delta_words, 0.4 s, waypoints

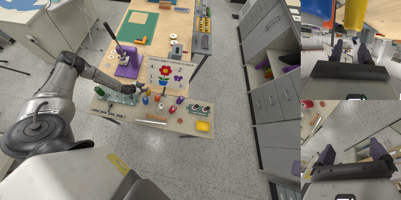R 411 292 -102, 0 100 0, 77 0 -63, 94. L -49 735 398, 75 54 38, -46 0 89, 43. Base. Head 39 69. Camera 895, 0 93 36, 100 0 0

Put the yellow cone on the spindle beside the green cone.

L right 30 down 24 away 15 B500500500
